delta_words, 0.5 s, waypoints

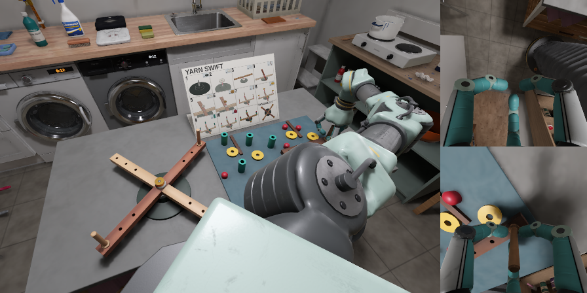R 429 589 602, 0 100 0, 70 0 -71, 20, tips 0 -19 133, 16 9 132, -16 9 133. L -469 338 -181, 0 100 0, 47 0 88, 22, tips 0 19 133, 17 -10 133, -16 -9 133. Base. Head -61 47. Camera 634, 0 73 68, 100 0 0

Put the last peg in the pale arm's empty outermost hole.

R down 7 near 1 tipaway 0 close 7t500506500i496498500m505498500 L near 1 open 1t500501500i500500500m500499500 B500500500
